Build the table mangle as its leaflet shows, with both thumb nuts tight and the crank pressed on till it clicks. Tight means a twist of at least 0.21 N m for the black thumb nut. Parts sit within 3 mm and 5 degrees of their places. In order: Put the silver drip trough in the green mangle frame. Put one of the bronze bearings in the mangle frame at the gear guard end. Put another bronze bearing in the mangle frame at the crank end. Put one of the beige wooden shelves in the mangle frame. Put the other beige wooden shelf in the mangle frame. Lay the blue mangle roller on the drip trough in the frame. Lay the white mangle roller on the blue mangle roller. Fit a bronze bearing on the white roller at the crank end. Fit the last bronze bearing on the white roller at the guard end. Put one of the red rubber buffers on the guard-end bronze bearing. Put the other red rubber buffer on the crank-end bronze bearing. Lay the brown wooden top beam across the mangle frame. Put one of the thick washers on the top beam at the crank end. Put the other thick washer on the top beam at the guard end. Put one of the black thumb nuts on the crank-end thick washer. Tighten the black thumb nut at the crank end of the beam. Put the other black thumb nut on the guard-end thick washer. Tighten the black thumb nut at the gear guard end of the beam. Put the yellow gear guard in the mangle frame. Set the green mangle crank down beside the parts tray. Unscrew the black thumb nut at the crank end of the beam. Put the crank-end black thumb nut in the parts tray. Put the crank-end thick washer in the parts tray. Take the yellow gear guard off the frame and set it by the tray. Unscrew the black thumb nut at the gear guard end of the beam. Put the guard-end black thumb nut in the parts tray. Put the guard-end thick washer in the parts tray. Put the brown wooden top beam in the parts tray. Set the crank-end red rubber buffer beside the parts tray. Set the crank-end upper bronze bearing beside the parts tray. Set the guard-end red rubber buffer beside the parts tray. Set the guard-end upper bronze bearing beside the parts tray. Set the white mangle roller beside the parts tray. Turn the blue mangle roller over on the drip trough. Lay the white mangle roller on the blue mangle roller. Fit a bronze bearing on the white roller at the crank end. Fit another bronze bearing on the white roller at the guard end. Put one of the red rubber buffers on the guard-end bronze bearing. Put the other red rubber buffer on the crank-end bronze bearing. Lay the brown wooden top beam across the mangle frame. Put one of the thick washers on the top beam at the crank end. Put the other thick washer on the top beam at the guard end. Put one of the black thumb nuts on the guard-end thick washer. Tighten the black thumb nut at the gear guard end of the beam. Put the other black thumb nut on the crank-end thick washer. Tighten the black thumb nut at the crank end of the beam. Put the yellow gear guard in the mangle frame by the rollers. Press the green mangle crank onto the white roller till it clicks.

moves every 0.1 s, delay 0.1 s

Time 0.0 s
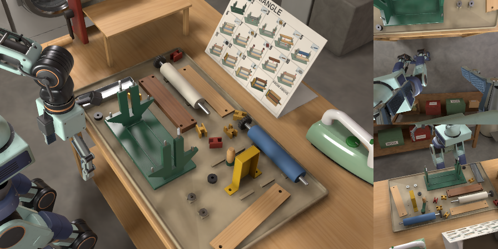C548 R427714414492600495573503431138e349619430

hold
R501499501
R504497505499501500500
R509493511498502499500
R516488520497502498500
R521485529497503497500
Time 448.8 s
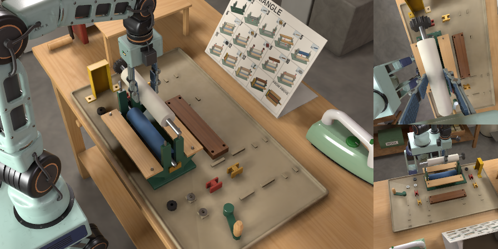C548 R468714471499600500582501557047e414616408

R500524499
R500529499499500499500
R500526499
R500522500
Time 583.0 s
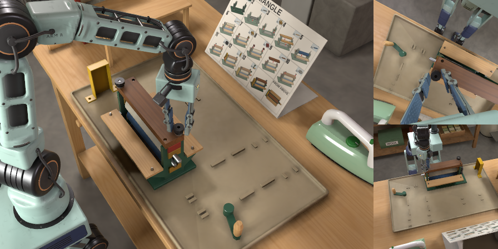C548 R492721447500600499400500504035e419617412

R500500500500446500500
R500500500500446500500
R500500500500446500500
R500500500500446500500
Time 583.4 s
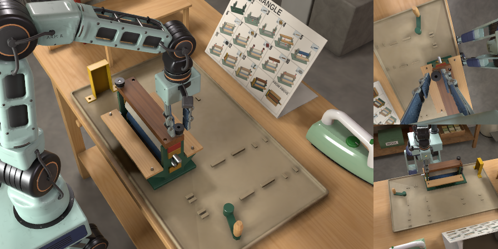C548 R492721447500600499435499424035e419617411

R500500500500447500500
R500500500499446500500
R500500500499447500500
R500500500500446500500
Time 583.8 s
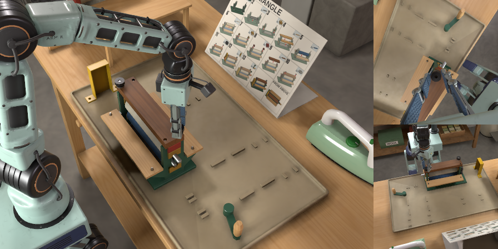C548 R492721447500600499500499400035e419617410

R500500500500446501500
R500500500500446500500
R500500500500446500500
R500500500499446500500
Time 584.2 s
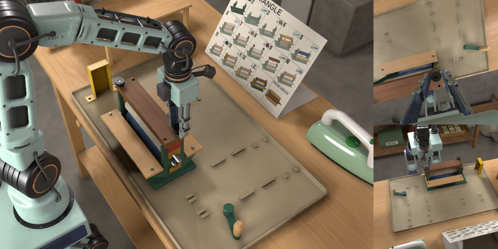C548 R492721447500600500572500431035e419617410

R500500500499446500500
R500500500500446500500
R500500499500446500500
R500500500500446500500
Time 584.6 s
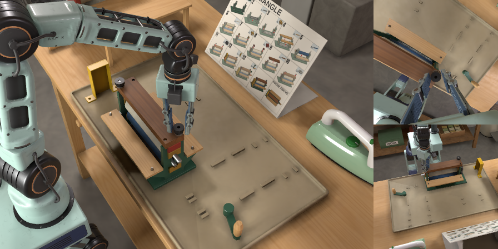C548 R492721446500600499599500514035e420617410

R500500501500446500500
R500500500500446500500
R500500500499446500500
R500500500499447500500
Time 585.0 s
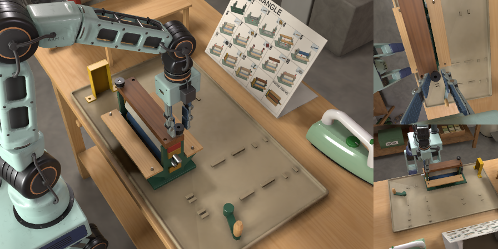C548 R492721446500600499557501582035e420617409

R500500501500447500500
R500500500500447500500
R500500500500450500487
R500500500500469500500
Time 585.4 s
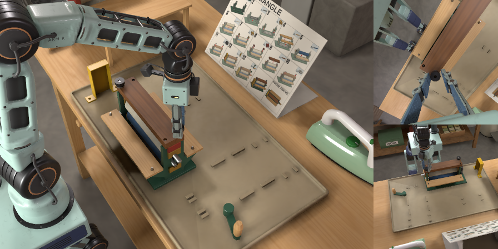C548 R492721447500600499483501599035e420617409

R500500499500493500500
R500500500500521500500
R500500500500543500500
R500500501500553500500
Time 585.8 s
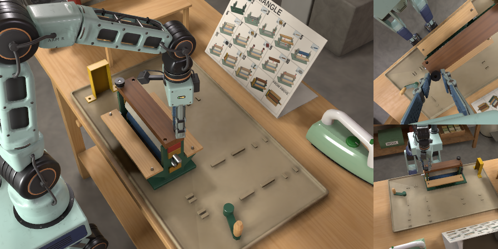C548 R492721446500600499506501600027e420617409

R500500501501554500500
R500500501501555500500
R500500501500556500494
R500500501500556500500
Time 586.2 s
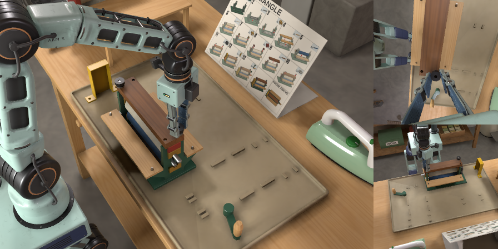C548 R492721446499600499570501571027e420617409

R500500501501555500500
R500500501500555499500e497500503
R500500501500555499500
R500500501501555499500
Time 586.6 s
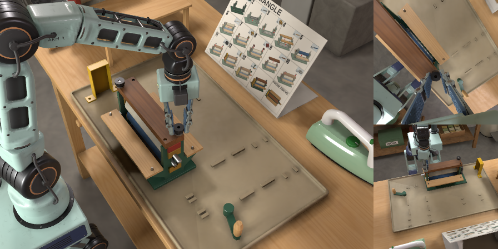C548 R492721446500600499600500497027e419617410

R501500501501554499500
R501500501501555500500
R501500501501556500500
R501500501500555499500
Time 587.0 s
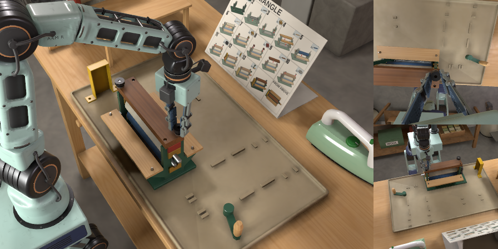C548 R491721446499600499558500418027e419617411

R501500501500555499500
R501500501501555499500
R501500501501555499500
R501500501500555499500
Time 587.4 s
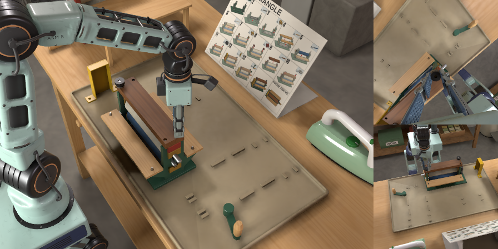C548 R491721446499600499489499401027e419617411

R501500501500555499500
R501500500500555499500
R501500500500555499500
R501500500500555499500
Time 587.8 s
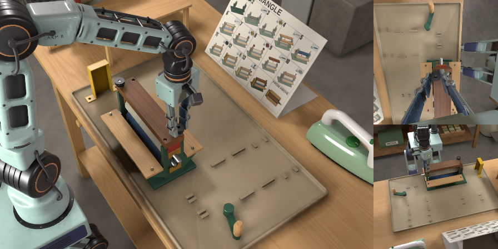C548 R491721447499600499420499440027e419617411

R501500500500555499500
R501500500500555499500
R500500500500555499500e497500503
R500500500500554499500
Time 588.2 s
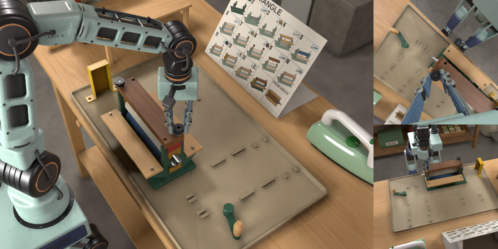C548 R492721447499600499402499519027e419617412

R500500500500551499500
R500500500500533499500
hold
hold
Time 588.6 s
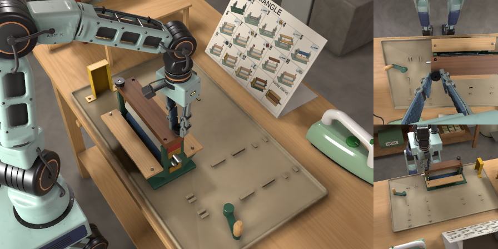C548 R492721447499600499429500570027e419617413

R500500500500500500500
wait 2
R500500500500494500514
R500500500500486500508
R500500500500470500500
